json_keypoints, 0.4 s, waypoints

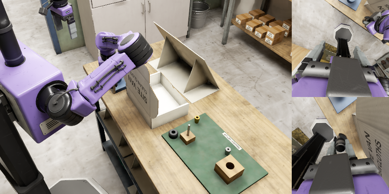R 421 -37 175, 0 -1 -100, 81 -58 0, 32. L 336 126 407, 0 0 -100, 0 -100 0, 94. Base. Camera -209 -878 1056, 51 50 -70, 69 -73 -2
{"right": {"points": [421.5, -35.8, 295.1, 400.0, -22.1, 175.0, 442.0, -52.0, 175.2]}, "left": {"points": [336.4, 126.3, 526.6, 336.4, 69.5, 406.5, 336.3, 183.5, 406.6]}, "base": [0.0, 0.0, 0.000]}

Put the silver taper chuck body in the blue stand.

{"right": {"points": [472.3, 89.6, 321.4, 464.3, 94.8, 201.4, 480.9, 83.2, 201.5]}, "left": {"points": [335.7, 126.4, 526.8, 335.8, 69.4, 406.8, 335.7, 183.4, 406.8]}}
